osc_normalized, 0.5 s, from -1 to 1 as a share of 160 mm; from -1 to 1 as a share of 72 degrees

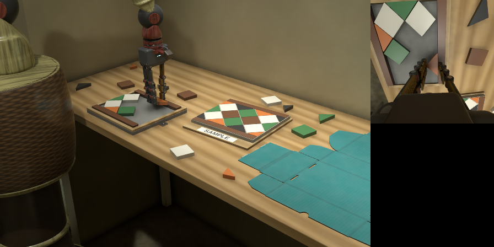R 487 -73 53, 0 0 -100, 98 21 0, 33. Base. Camera -208 -1513 709, 44 79 -43, 86 -50 -5

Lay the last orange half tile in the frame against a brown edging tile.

[-0.001, 0.000, -0.046, 0.000, 0.000, 0.000, 0.65, 0.000, 0.000, 0.000]
